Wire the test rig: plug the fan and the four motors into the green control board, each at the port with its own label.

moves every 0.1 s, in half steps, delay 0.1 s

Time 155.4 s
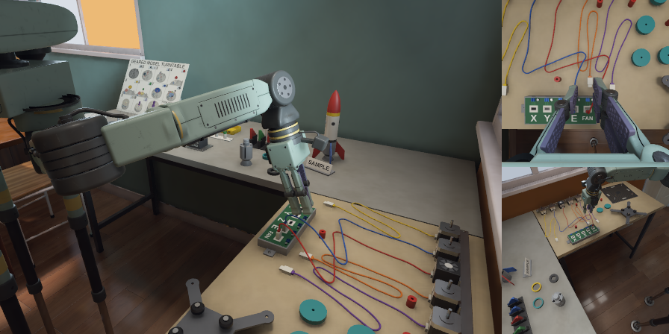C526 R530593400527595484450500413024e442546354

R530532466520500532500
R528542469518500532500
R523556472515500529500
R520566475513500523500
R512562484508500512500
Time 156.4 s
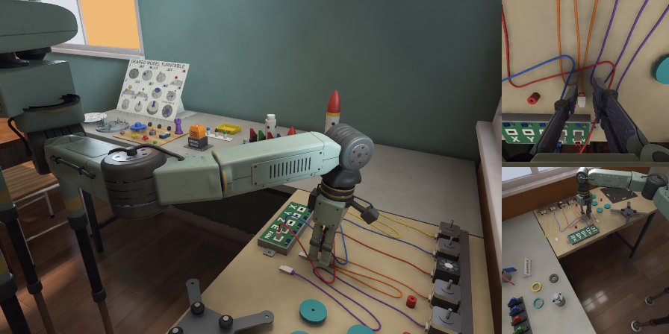C526 R538617389492600505451500413024e456561362

R485502519
R486500517
R492500509
hold
hold
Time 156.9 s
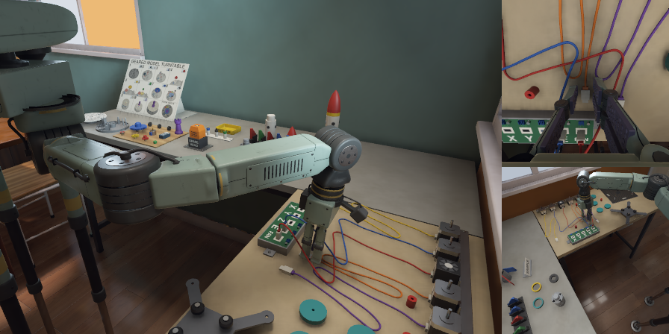C526 R535618393493600504451500413024e454561360

R500506500501500502500
R500512500
R500514500
R500510500
R500506500
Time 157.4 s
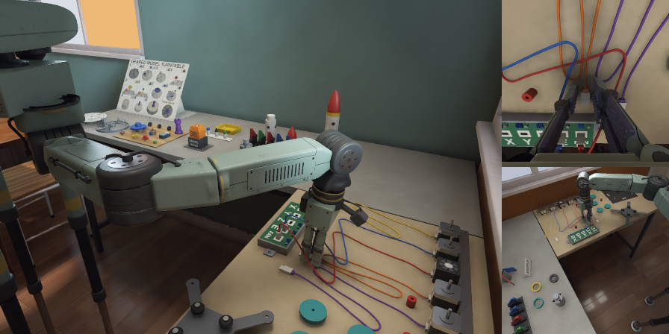C526 R535620393492600505451500413024e455562361

R500504500500500500476
hold
hold
hold
hold
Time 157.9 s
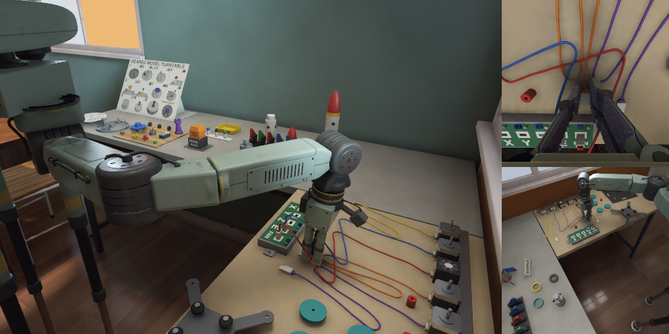C526 R535620393492600504451500413015e455562361

hold
hold
hold
R499480504499500496500
R500456506495500491500
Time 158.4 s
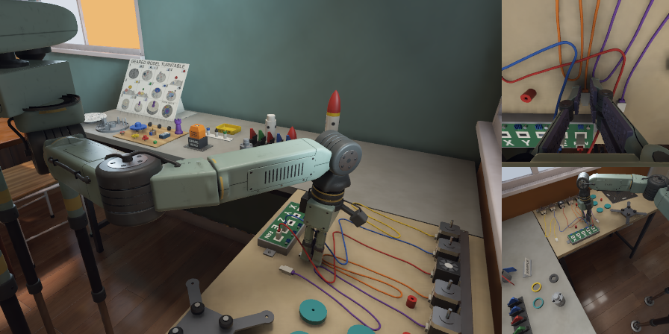C526 R535620393492600504451500413014e455562361

R499438511488502481500
R497434518483502472500
R496440522480500468500
R497446526482500468500
R497452532482500468500
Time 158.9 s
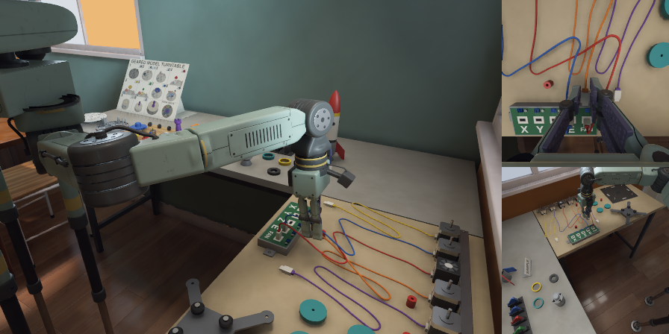C526 R535605397514599491450499413014e449552357

R498458536482500468500
R497464540480500468500
R499468544480500468500
R497476547482500468500e504476513
R497482547482500468500e515496514
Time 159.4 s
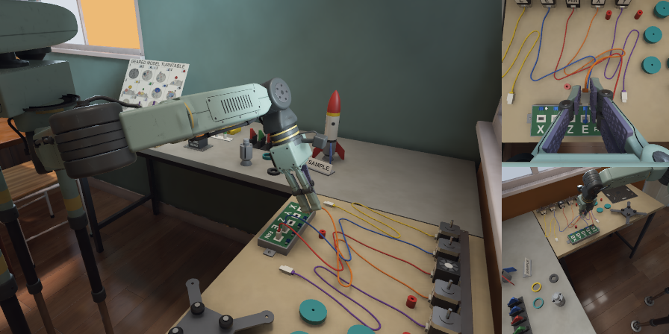C526 R534595406539589476450499414014e445541358

R498486549480500466500e524508518
R498490549480500468500e528504525
R498496549482500468500
R497502547482500468500
R497508547480500468500
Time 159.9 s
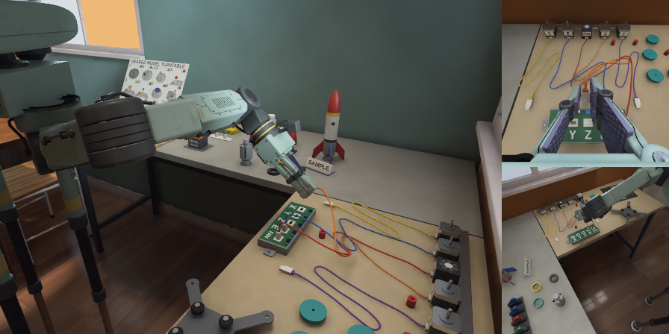C526 R533592419563568463450499414014e451541363

R495512547480500466500
R497518545482500468500
R495522541482502468500e548498569
R494528537480502468500e549506575
R494532535480500468500e548522571
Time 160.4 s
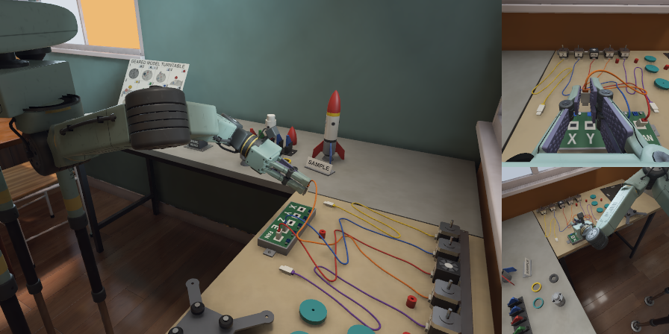C526 R532596431579539453449500414014e462540378

R495542531483500470500e546528576
R496548528483500472500e542522586
R497548520491500484500e529514571
R499544511e517518537
R501528502500500500500e508514514
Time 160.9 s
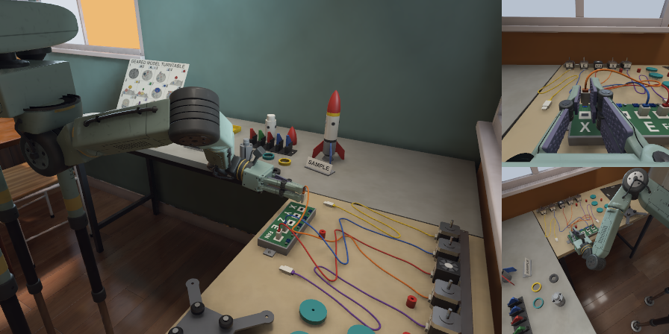C526 R531607439586510449449500414014e473545398

hold
hold
hold
R498504501
R498510501499498498500
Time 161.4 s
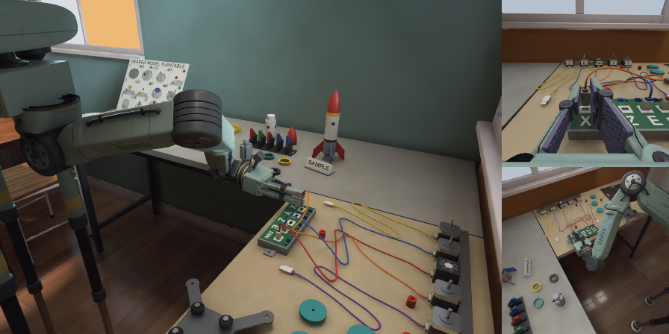C526 R531610439586510449449500414014e475547400

R498510501
R500508500
R500508500
R500510500
R500510500
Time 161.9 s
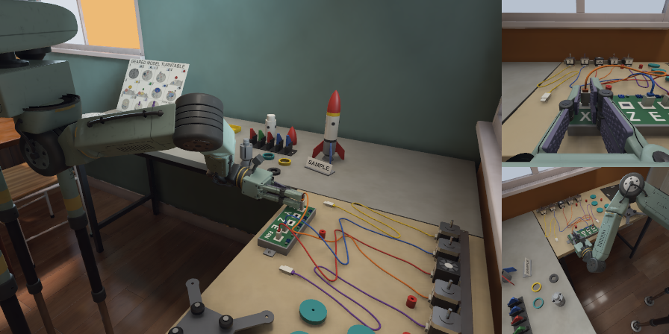C526 R531612439586509450450500414014e475549400

R500512500
R500518500
R502522499
R502522499e502502508
R502520499e501496512
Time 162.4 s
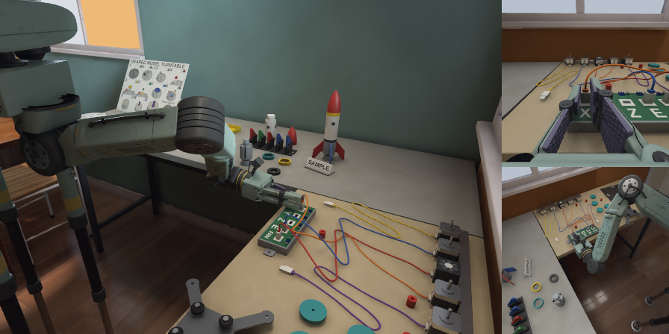C526 R531614439586508450450500414014e476551401

R502518499
R502516499
R502508499e498492501
R502498499e495478506
R502496499
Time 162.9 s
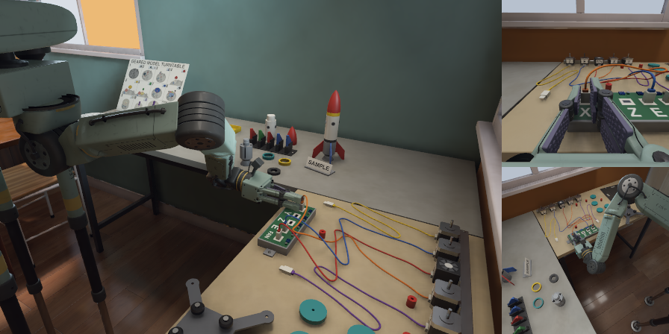C526 R531614439586508450450500414014e476549403

hold
hold
R501498502500500500510
R501498502501502502500
R493490506504502505500
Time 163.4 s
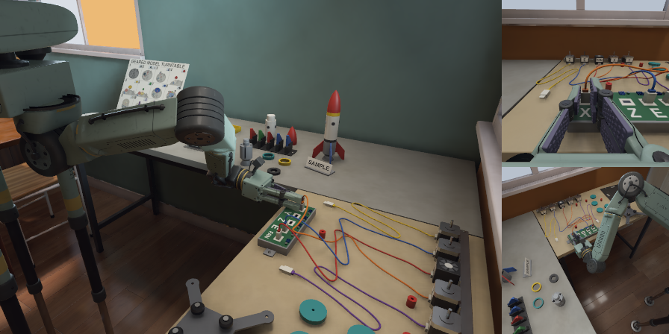C526 R531614439586510450450499414014e475546404

R488482508508500512500
R488472508514500521500
R493468506519502528500
R500466506522502531500
R504466505522502531500
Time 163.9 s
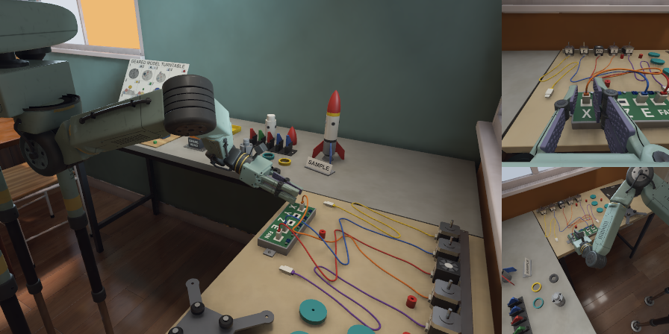C526 R529608441582530451448500414024e472540398

R508464506520502532500e474488449
R512466505520502532500e481508449
R520468504520502532500e488522453
R524466503522502531500e493528462
R526470505522502531500e497524476
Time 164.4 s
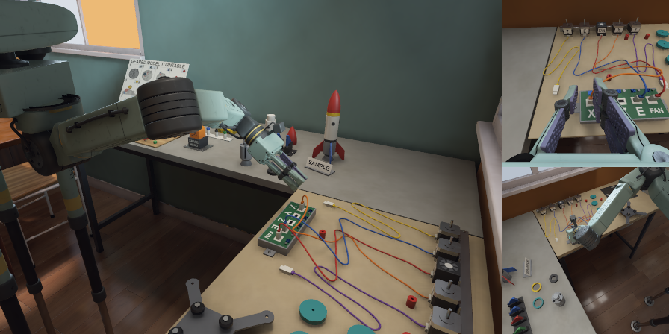C526 R532599442567561458446501416024e466538386

R529474506522502531500e501518489
R534478509520502532500
R538482508520502532500
R540488509522502531500
R540494507522502531500
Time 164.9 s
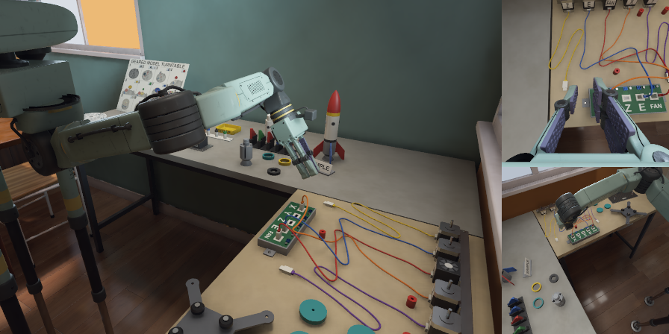C526 R541593444545584471444501417024e467543384

R542500508522502531500e518512532
R544506508522502531500e523512543
R542514508521502529500
R540522509519502530500
R538530508519502530500
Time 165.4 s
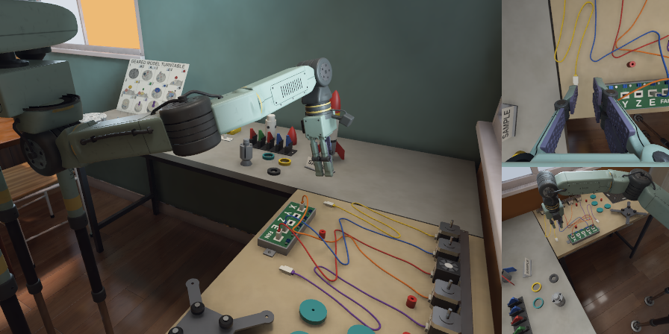C526 R551593446520597487442501418024e473547394

R535538506521502529500
R530552504518502526500
R526562505515502523500
R518560503510502512500
R508550500503500503500
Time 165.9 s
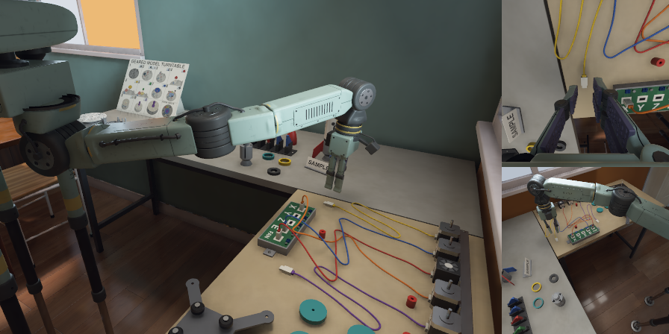C526 R559607448492600505441500419024e479557414

R503528497
R502508499
R502500499
hold
hold
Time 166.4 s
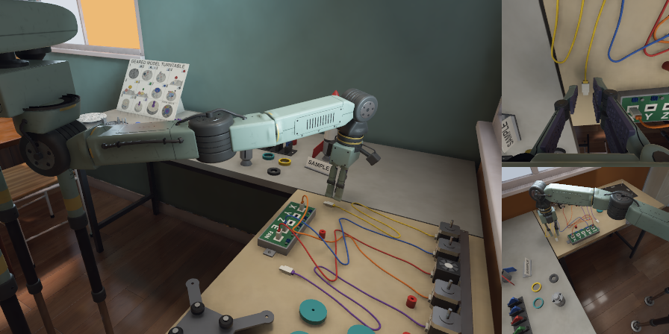C526 R560612448492600505441500419024e480561416

R500514500
R500528500500498500500
R500538500
R500536500499498498500
R498526501499498498500
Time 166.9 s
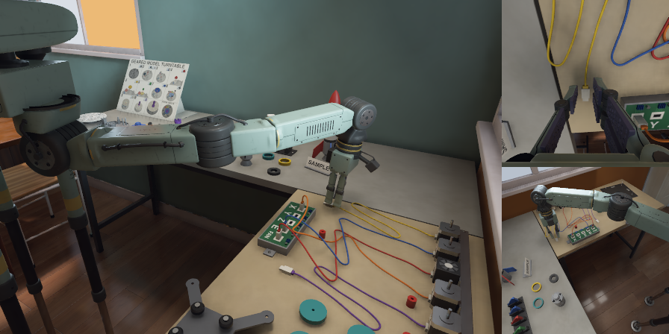C526 R560618448492600505442500419024e480563415

R500514500
R500506500
hold
hold
R502500499500500500476
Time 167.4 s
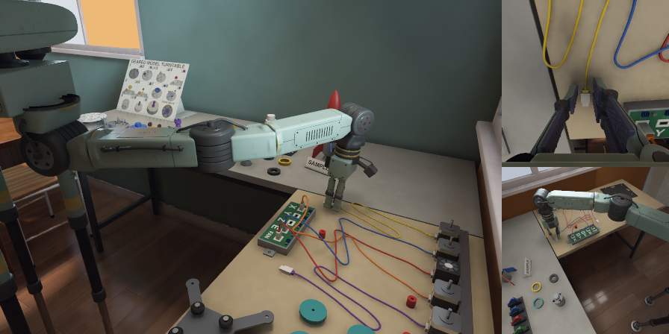C526 R560621448493600505443500418024e480565413

hold
R500500500
hold
hold
hold
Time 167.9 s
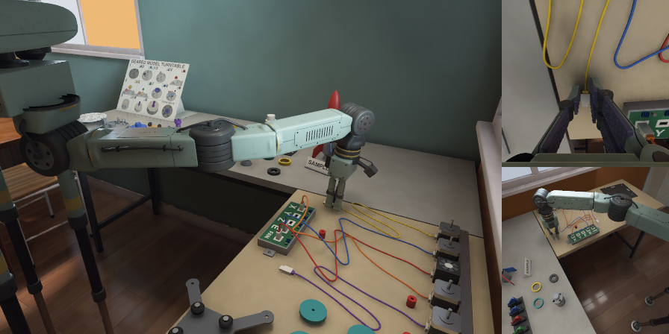C526 R560621448493600505443500418014e480565413

hold
hold
hold
hold
R498478499497500497500
R495454497493500490500
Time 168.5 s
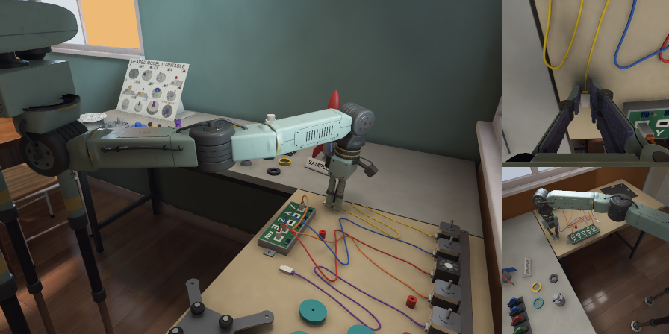C526 R560620448493600505443500418014e480565413

R492438494488500481500
R487438491484498474500
R480442489480498468500
R475446487480498468500
R472452483480498468500
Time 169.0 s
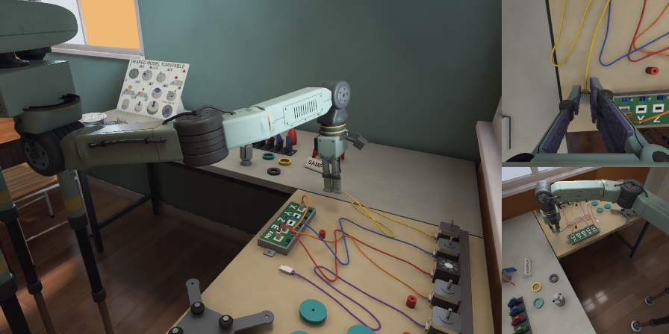C526 R557605446516598491443501417014e476555399

R469460480481498470500
R467466479481498470500
R465468475478498469500
R465474475478498469500
R463480475480498468500e471472465
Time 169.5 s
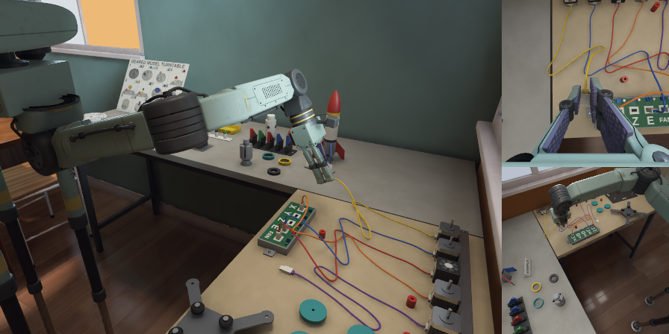C526 R548595440544586474446502416014e468544385

R461486474480498468500e475486466
R460490470478498469500e482506466
R460496472478500469500e483504470
R461502474480500468500e484496480
R461506474480498468500
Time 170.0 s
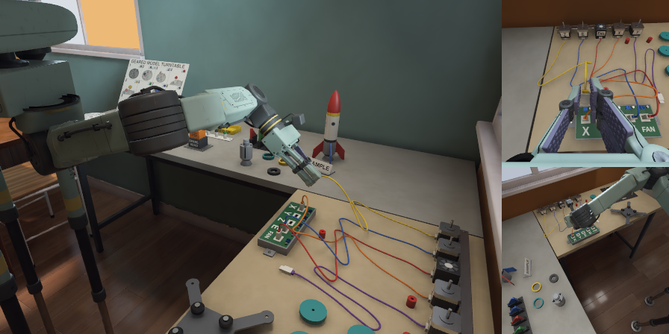C526 R538592433567563461448502415014e461541376

R463512473478498469500
R465516475478500469500
R467522479480500468500
R468528482480500468500e518498526
R470534484478500469500e527506536
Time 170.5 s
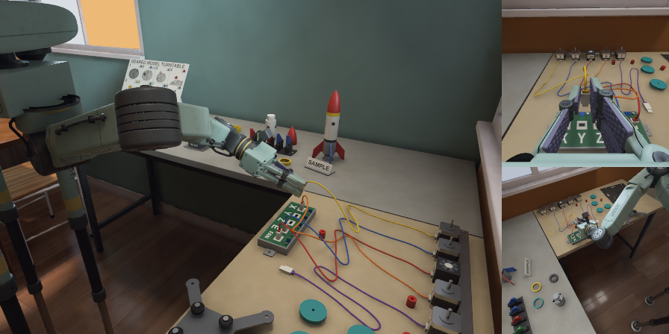C526 R528596427582533453450501414014e460539374

R473540485478500469500e534522536
R477548486483498472500e535540533
R485548490491498484500e527530529
R490544495496500495500e519524523
R495528497
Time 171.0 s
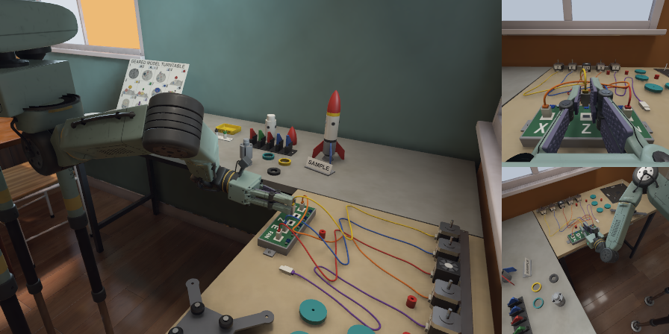C526 R522608423587507451451500413014e467545383

R499512498
hold
hold
R500504500
R500508500
R500510500
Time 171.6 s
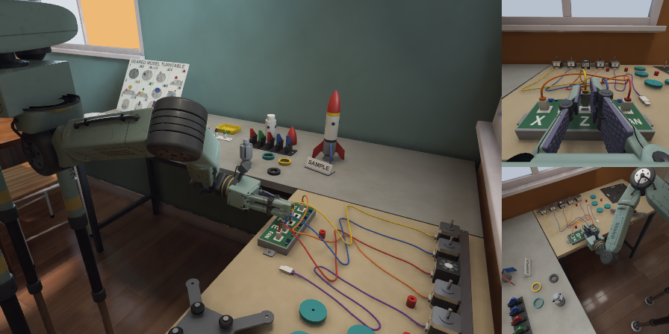C526 R522610423587508451451500413014e468547384

R500508500
R500508500
R500510500
R501512502e505500509
R500514500e506494513
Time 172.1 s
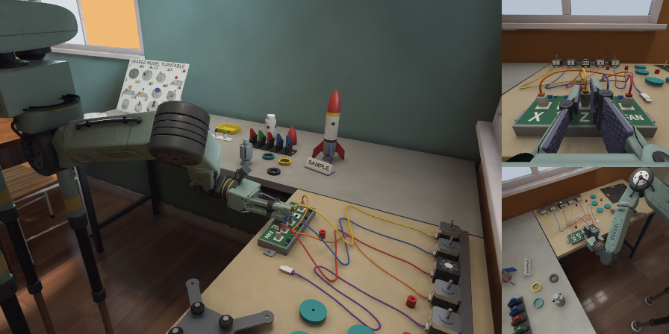C526 R522613423587507451451500413014e469549385

R500516500e505492517
R500516500e505494515
R500518500e505500509
R500518500
hold
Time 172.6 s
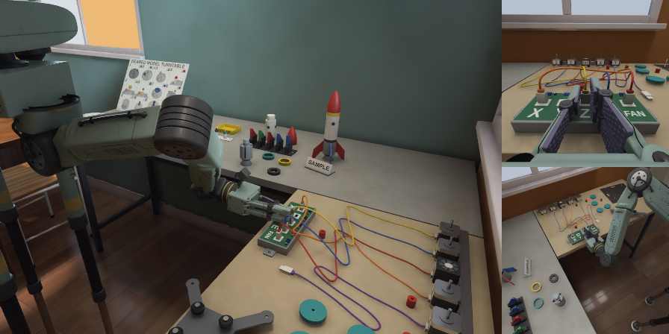C526 R522614423587506451451500413014e471547389

hold
R500508500
R500498500
R500496500
hold
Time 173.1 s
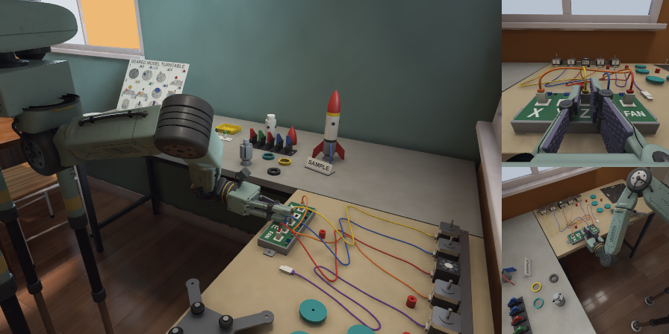C526 R522614423587507451451500413014e470547389

hold
R500498500500500500510
R498498501
R493490504504500505500
R487482506508500512500
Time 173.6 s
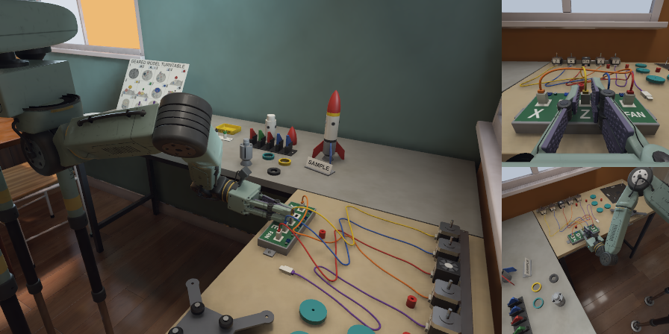C526 R522614423587508451451500413018e470546388

R487474504513500521500
R490470501517502530500
R493466496518502534500
R493466492518500534500e440460439
R498466486518500532500e441496421
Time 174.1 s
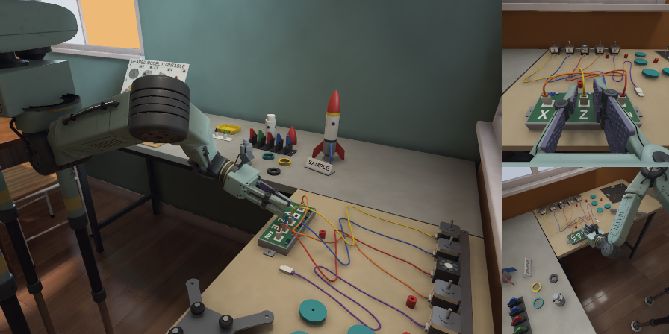C526 R519607424582532452450500414024e461536379

R501466481520500532500e443528415
R503466474520500532500e448548417
R504466470520500532500e450538431
R504470463518500532500e454520449
R505474459518500534500e457510461
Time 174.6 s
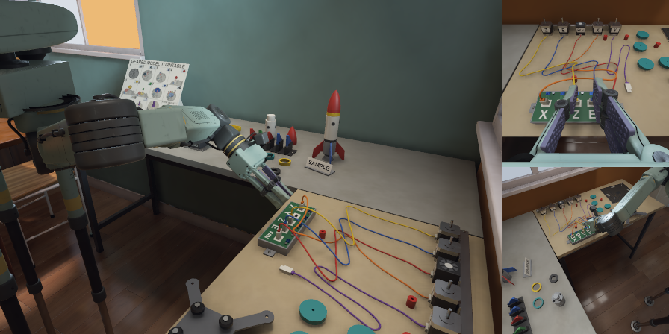C526 R519598418568562461450500414024e447541359

R504478457520500532500e462506470
R505482453520500532500
R506488448520500532500
R507494446518500534500
R506500444518500534500
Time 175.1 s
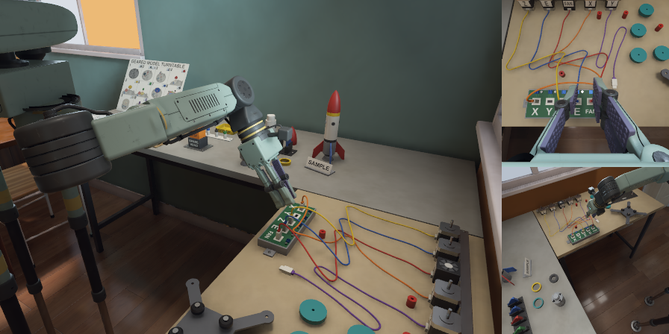C526 R520593408548583473450500414024e437543351

R504506444518502534500
R505514446518502532500e501512498
R507522446520500532500e506512500
R506530450518500532500e516522504
R505540453518502534500
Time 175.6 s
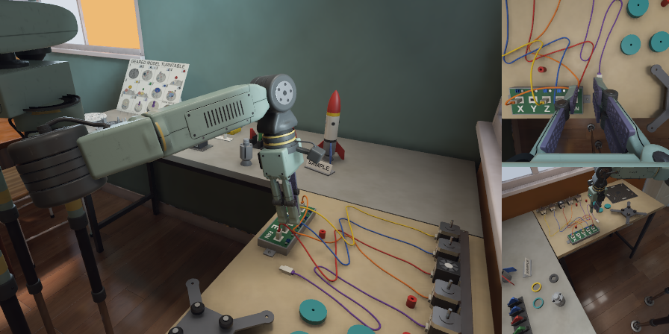C526 R521594394520597489449500414024e436547349

R505552461517500530500
R504562465513500523500
R501562477506500515500
R501550489
R499528496
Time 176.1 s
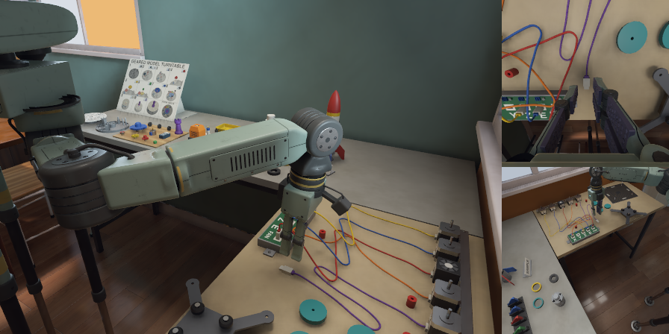C526 R523608382492600505449500414024e442557351

R500508500
R500500500
hold
R500502500
R500514500
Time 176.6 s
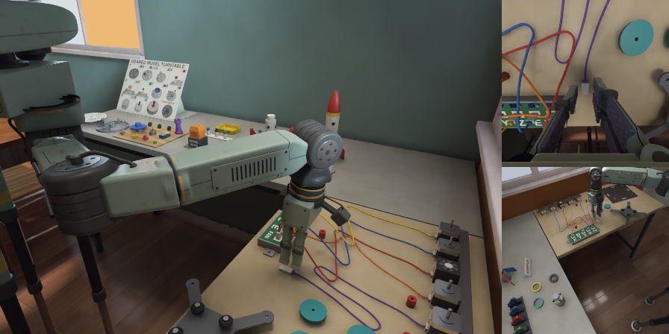C526 R523612382492600504449500414024e442558350

R502528499
R502536499
R502536499502500499500
R500526500
R500514500
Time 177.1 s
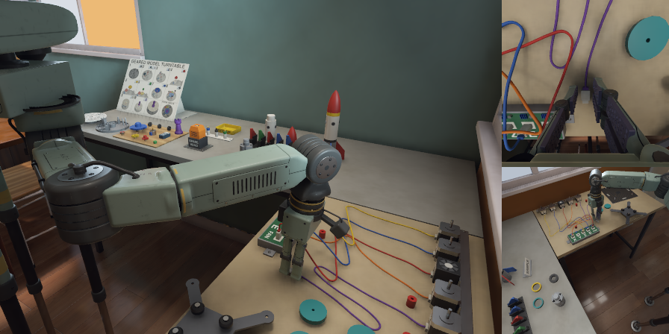C526 R523619382492600504449500414024e442562350

R500506500
hold
hold
R500500500500500500476
hold
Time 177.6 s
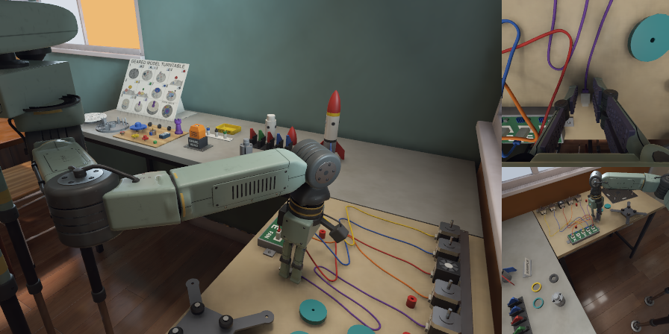C526 R523621382493600505449500414024e442563350

hold
hold
hold
hold
hold
